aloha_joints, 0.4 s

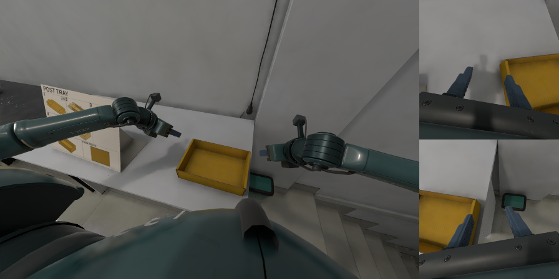R joints 75 49 -88 127 -137 70 65, 462 -118 145, 58 20 -79, 33 -94 0, 60. L joints 53 73 -63 121 -121 54 29, 480 275 143, 56 -22 -80, -38 -93 -1, 60. Torso joints 336. Base. Camera 107 20 535, 67 17 -72, 25 -97 0
[0.932, 1.282, -1.106, 2.114, -2.105, 0.948, 0.510, 0.55, 1.304, 0.851, -1.539, 2.213, -2.400, 1.224, 1.136, 0.54, 0.336, 0.000, 0.000, 0.000]

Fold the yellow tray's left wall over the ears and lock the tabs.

[0.931, 1.285, -1.106, 2.111, -2.098, 0.939, 0.495, 0.55, 1.301, 0.853, -1.538, 2.215, -2.409, 1.229, 1.148, 0.54, 0.336, 0.000, 0.000, 0.000]
